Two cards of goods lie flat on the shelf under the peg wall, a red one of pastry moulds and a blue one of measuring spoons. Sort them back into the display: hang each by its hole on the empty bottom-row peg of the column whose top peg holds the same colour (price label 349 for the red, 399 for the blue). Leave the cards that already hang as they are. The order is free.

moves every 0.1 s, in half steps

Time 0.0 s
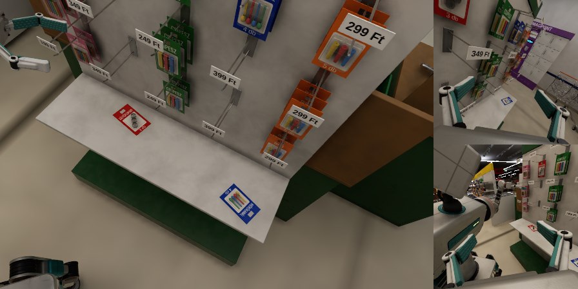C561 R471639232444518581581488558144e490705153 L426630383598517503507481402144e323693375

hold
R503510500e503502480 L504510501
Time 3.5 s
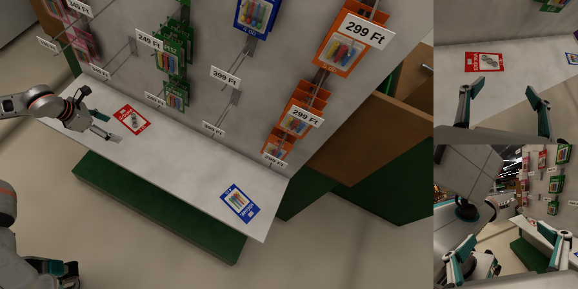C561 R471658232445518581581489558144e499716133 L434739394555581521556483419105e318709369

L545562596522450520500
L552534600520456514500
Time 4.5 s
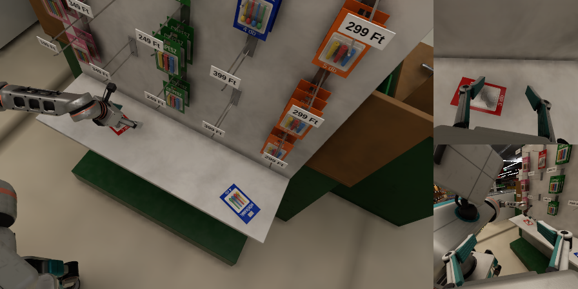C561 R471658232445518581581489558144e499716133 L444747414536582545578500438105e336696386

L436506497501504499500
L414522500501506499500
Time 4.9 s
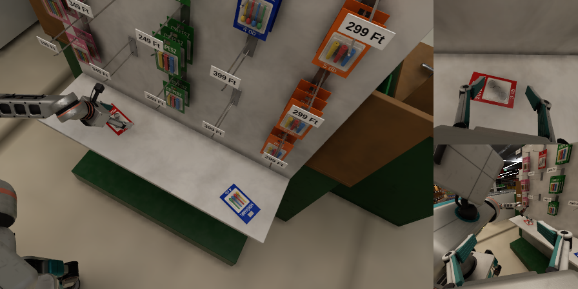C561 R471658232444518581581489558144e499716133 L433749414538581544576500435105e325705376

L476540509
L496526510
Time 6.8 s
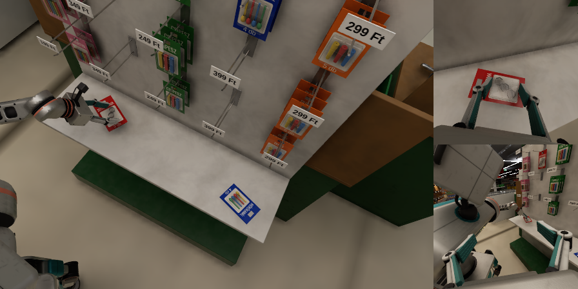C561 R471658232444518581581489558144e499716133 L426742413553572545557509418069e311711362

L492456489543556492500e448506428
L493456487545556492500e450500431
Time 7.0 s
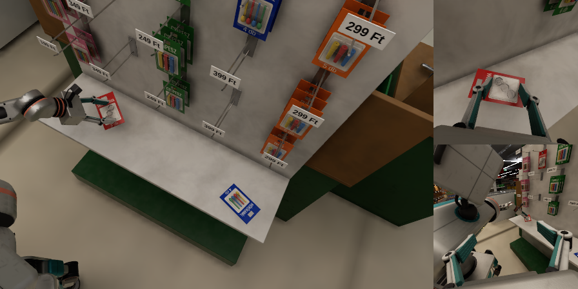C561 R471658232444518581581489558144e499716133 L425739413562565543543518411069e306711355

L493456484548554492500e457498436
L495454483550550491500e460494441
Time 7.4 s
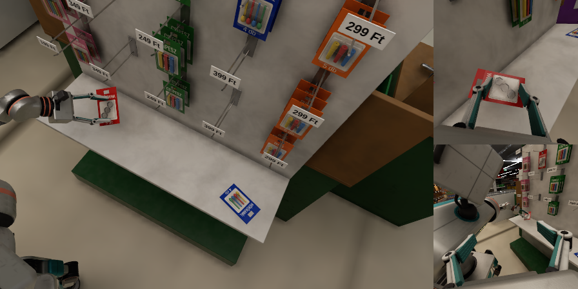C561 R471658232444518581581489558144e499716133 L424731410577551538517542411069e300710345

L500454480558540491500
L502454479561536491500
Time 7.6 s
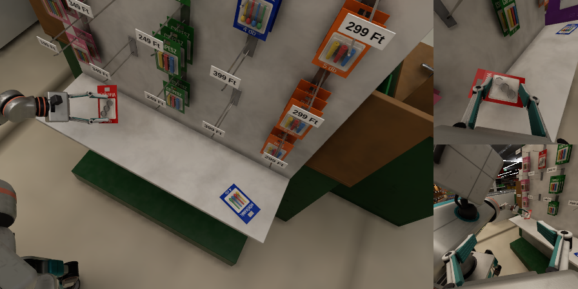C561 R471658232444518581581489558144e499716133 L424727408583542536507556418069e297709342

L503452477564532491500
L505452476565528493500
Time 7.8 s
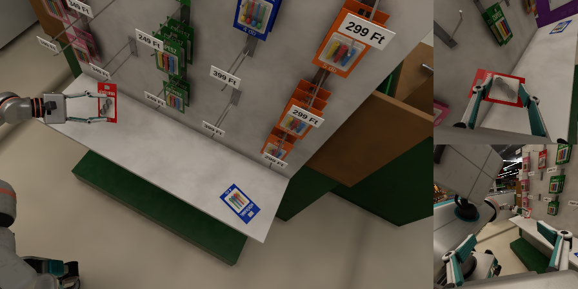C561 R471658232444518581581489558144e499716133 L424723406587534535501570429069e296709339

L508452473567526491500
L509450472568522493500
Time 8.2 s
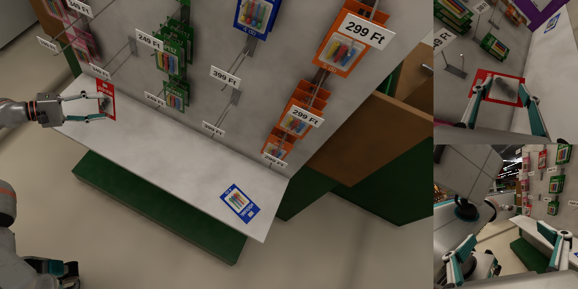C561 R471658232444518581581489558144e499716133 L426715402593517533497592461069e296715332

L513446468568512493500
L513446468554508495500
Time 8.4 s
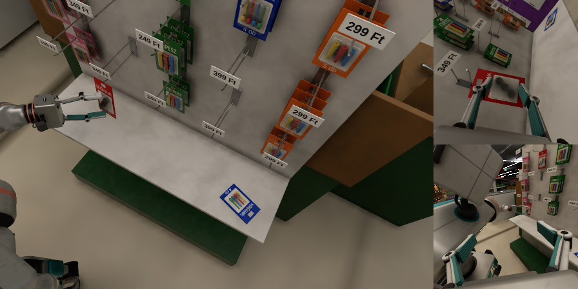C561 R471658232444518581581489558144e499716133 L427711399594508532498598480069e298722329

L513450471538506496500
L509464480
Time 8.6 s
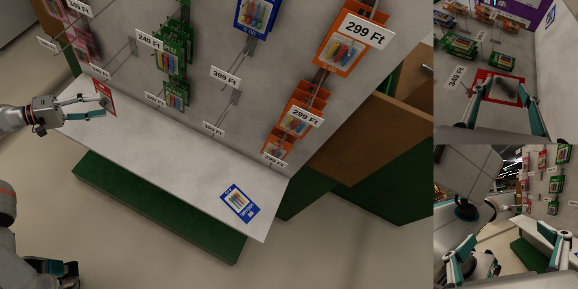C561 R471658232444518581581489558144e499716133 L428706396595503531499600494069e300725328

L504482490510502499500
L501494496
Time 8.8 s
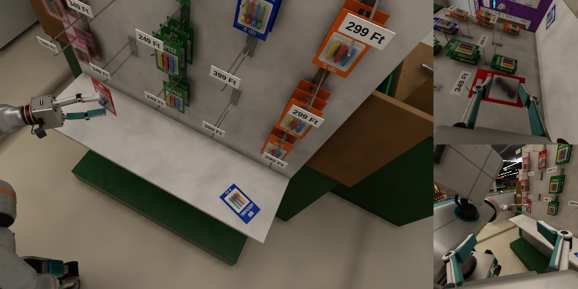C561 R471658232444518581581489558144e499716133 L428704395595502530499600497069e300725328

hold
hold
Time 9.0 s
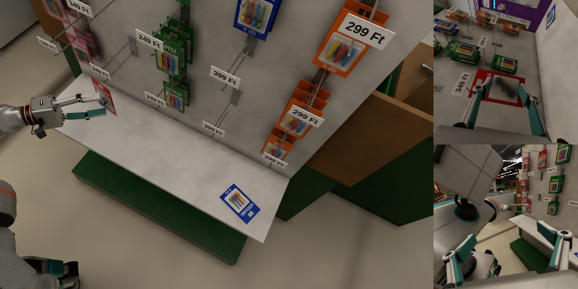C561 R471658232444518581581489558144e499716133 L428704395595501530500600498069e300725328

hold
L503498511
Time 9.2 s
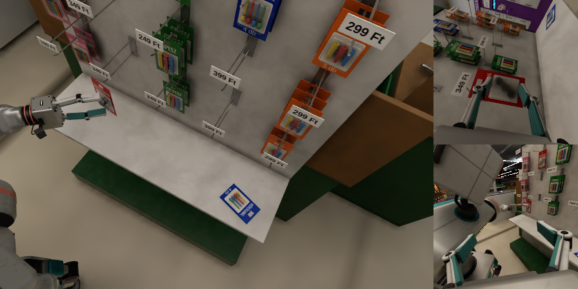C561 R471658232444518581581489558144e499716133 L428704395595501530500600498069e300725328

L505496523
L509498530
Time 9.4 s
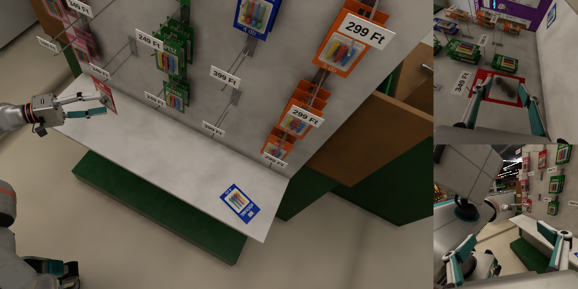C561 R471658232444518581581489558144e499716133 L429704397595501530500600498069e300725329

L512500530
L512504527
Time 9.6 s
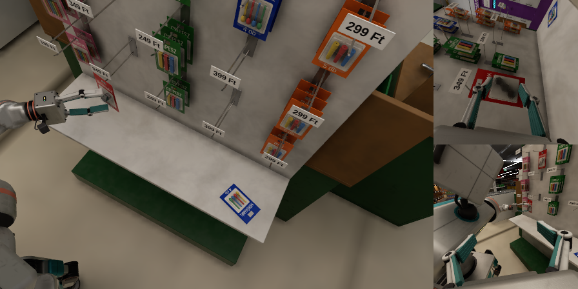C561 R471658232444518581581489558144e499716133 L430704400595501530500600498069e301725332

L514508529
L516510534
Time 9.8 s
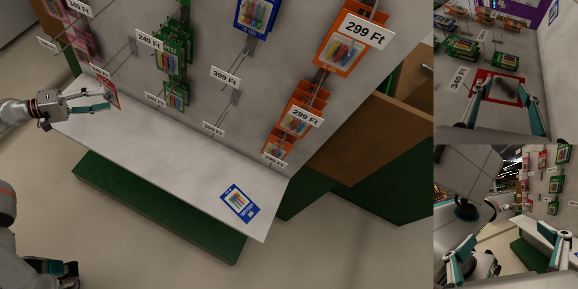C561 R471658232444518581581489558144e499716133 L431704402595501530500600498069e302726334

L519510540
L519508543
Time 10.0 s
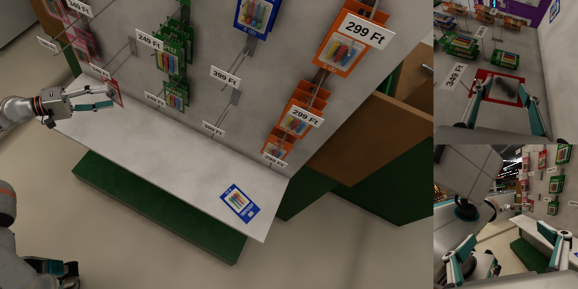C561 R471658232445518581581489558144e499716133 L433705405595501530500600498069e304726337

L518508539
L512506527
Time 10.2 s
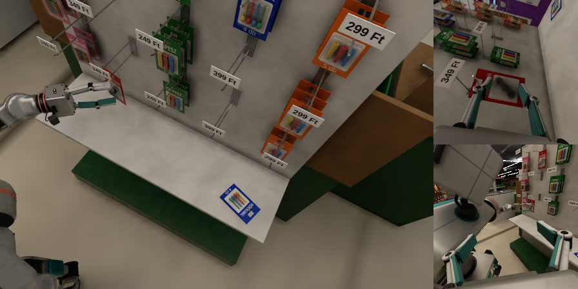C561 R471658232445518581581489558144e499716133 L434706409595501530500600498069e306727340

hold
hold
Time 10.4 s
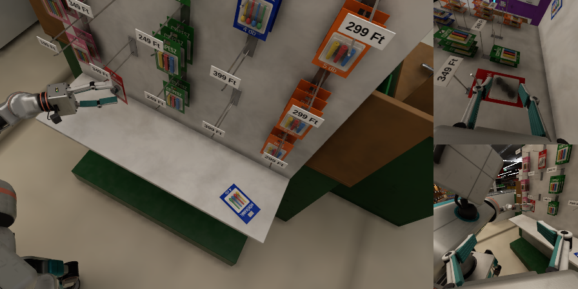C561 R471658232444518581581489558144e499716133 L435706410595501530500600498069e306727342

hold
L500500500500500500513
hold
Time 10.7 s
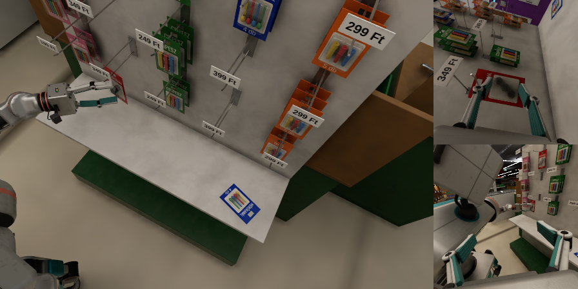C561 R471658232444518581581489558144e499716133 L435706410595501530500600498069e306727342

hold
hold
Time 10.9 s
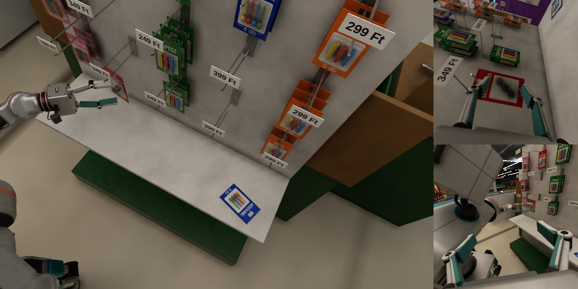C561 R471658232444518581581489558144e499716133 L435706410595501530500600498083e306727342

L499500499
L492500489
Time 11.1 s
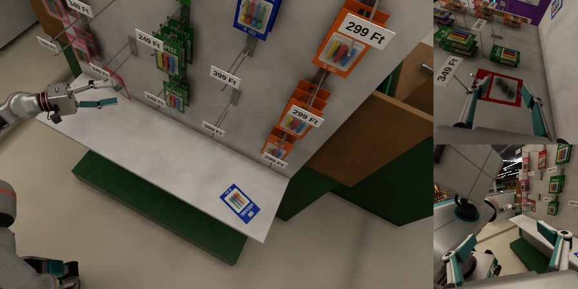C561 R471658232444518581581489558144e499716133 L435706410595501530500600498083e306727342

L479500476
L458498454
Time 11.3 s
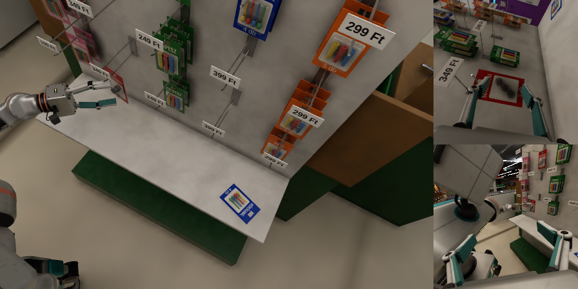C561 R471658232444518581581489558144e499716133 L434706408595501530500600498083e306727340

L440498438
L426498429
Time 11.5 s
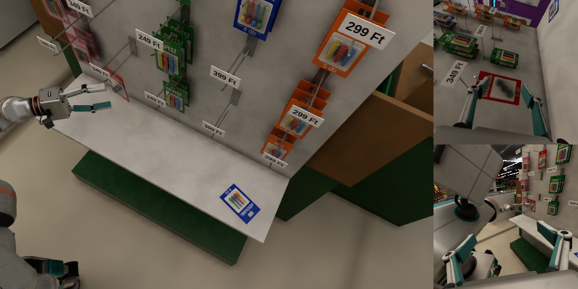C561 R471658232444518581581489558144e499716133 L429706404595501530500600498083e303728333

L419498433
L425498445
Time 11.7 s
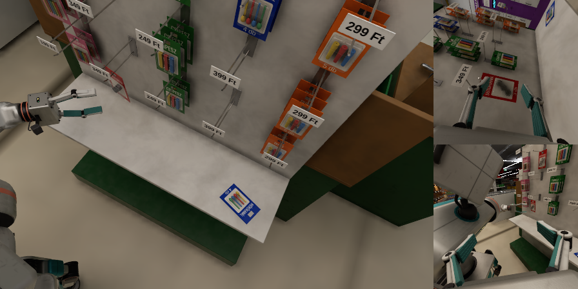C561 R471658232444518581581489558144e499716133 L422706398595501531500600498083e301730322

L434500458
L458500474
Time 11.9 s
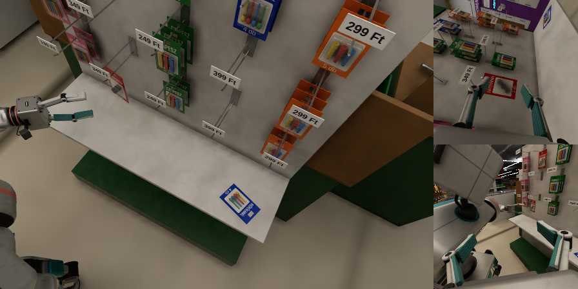C561 R471658232444518581581489558144e499716133 L416706394595501531500600498083e300731314

L479500487
hold
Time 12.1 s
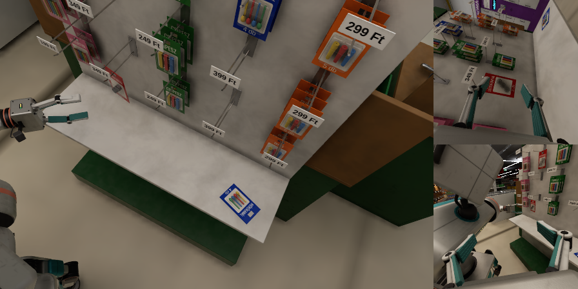C561 R471658232444518581581489558144e499716133 L414706392595501530500600498083e301732310

hold
hold
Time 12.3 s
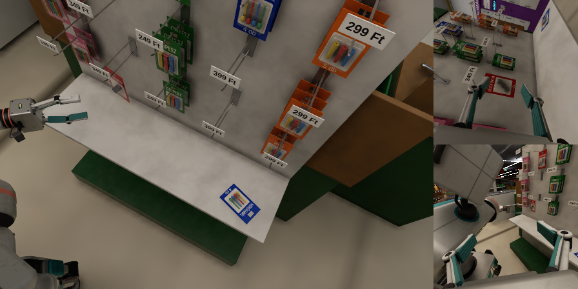C561 R471658232444518581581489558144e499716133 L414706392595501530500600498083e301732310

L520518500
L542538498499502501500
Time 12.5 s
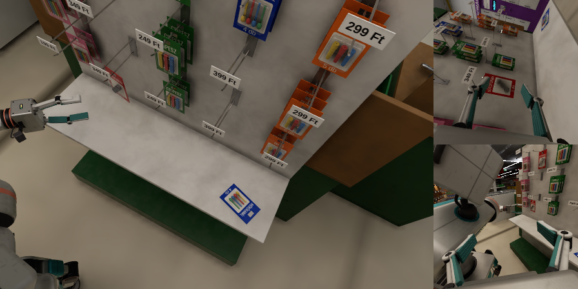C561 R471658232444518581581489558144e499716133 L415707392595501530500600498083e301732310

L571562493497504503500
L591574487494506506500
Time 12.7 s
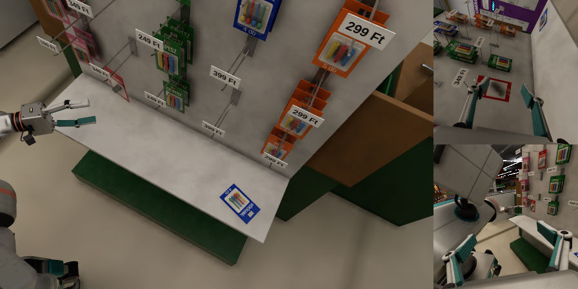C561 R471658232445518581581489558144e499716133 L419711392596501529499600497083e302733313

L604580481491510508500
L611578477487512510500
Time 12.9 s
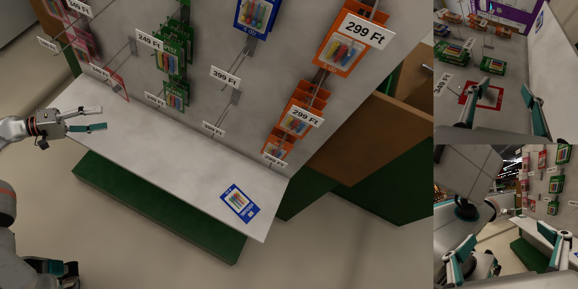C561 R471658232445518581581489558144e499716133 L430719390597504526497600495083e303734319

L614572471483514511500
L615566467480514511503
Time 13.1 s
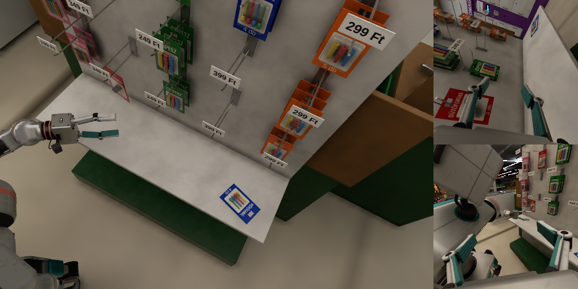C561 R471658232445518581581489558144e499716133 L437723388597507523495599491083e305733327

L618560461479514510500
L620554457474512508504
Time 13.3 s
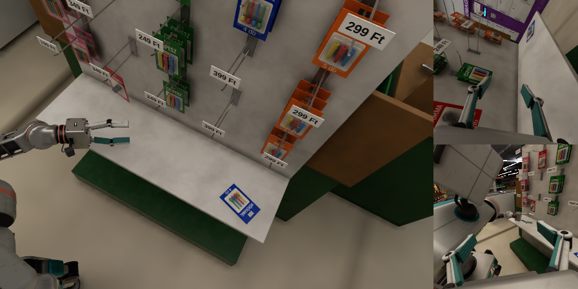C561 R471658232445518581581489558144e499716133 L450730384598512517491598484086e308732337

L622546454472512508500
L624538453469510508500
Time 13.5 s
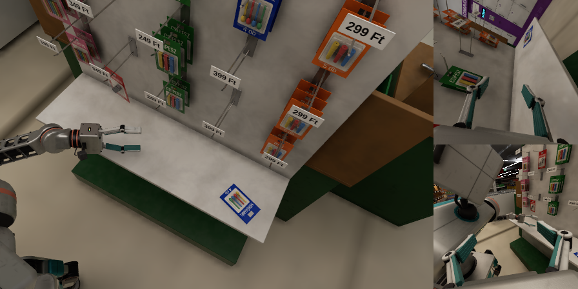C561 R471658232445518581581489558144e499716133 L458733381598514514490597478087e315737343

L624532450467510509500
L624528447466510511504
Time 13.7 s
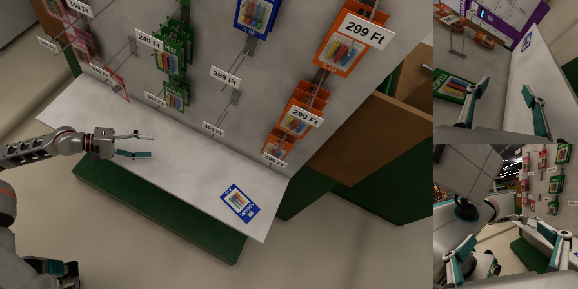C561 R471658232445518581581489558144e499716133 L471736376598517508486594468090e325743347

L624522444463510513500
L624518444462510515500e641548542
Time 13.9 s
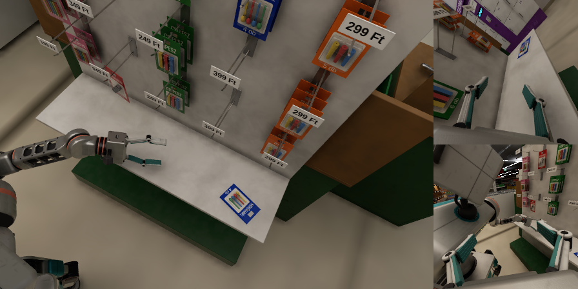C561 R471658232445518581581489558144e499716133 L481738372598521503482589459091e336749350

L625516443459512518500e646534545
L625514443457512522503e651520547
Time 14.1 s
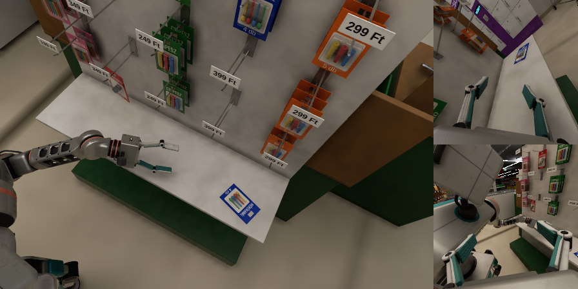C561 R471658232445518581581489558144e499716133 L492740367597526497476583449093e348752354

L625510443456512526500e658502551
L624508441454512533500e663486551
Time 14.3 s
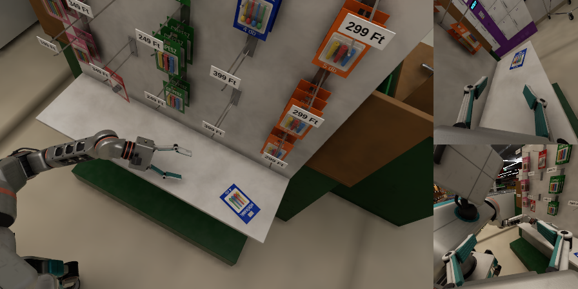C561 R471658232445518581581489558144e499716133 L502741362594532490469574440094e360753358

L624510444454514539500e669472551
L621510447454514544500e675456546
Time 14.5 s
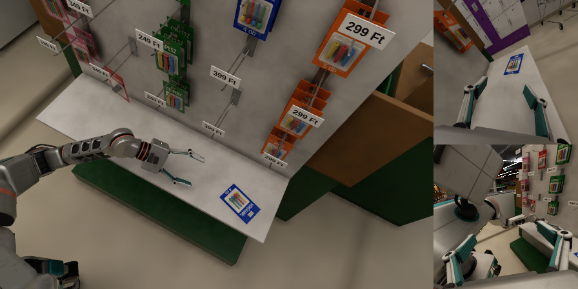C561 R471658232445518581581489558144e499716133 L510742358591538484461565434094e374752362

L613510452455514549500e675442540
L605510457457514553500e672430529
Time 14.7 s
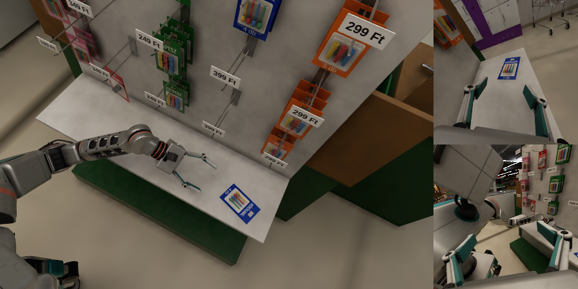C561 R471658232445518581581489558144e499716133 L522743353582550473448546428094e389748365

L598510461459514556500e669418517
L594512465464512557500e668408504
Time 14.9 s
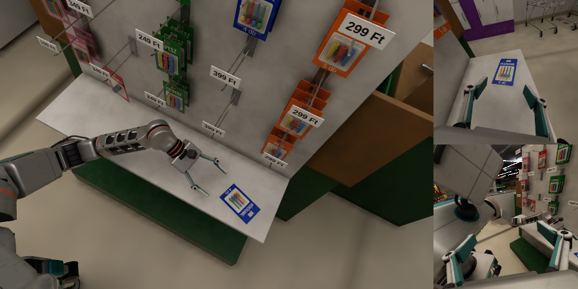C561 R471658232445518581581489558144e499716133 L531744350572558463439528426094e403742367

L595512469471510553500e663404487
L594514473475510546500
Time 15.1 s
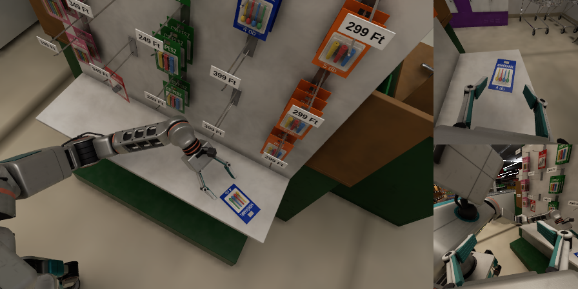C561 R471658232445518581581489558144e499716133 L539746348561565455434511426094e417734367

L580514479484506532500
L558510485
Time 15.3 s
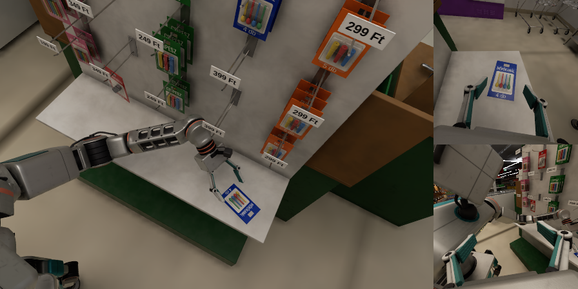C561 R471658232444518581581489558144e499716133 L546747346553568450431501427094e429726364

L531506492498500507500
hold
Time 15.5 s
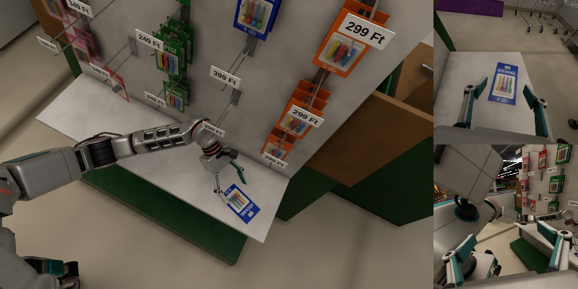C561 R471658232444518581581489558144e499716133 L548747346552569450431500427094e433723362

hold
hold
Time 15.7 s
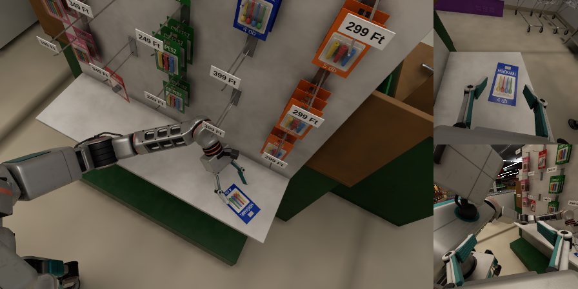C561 R471658232444518581581489558144e499716133 L548747345552569450431500427094e434722362

hold
L507520490
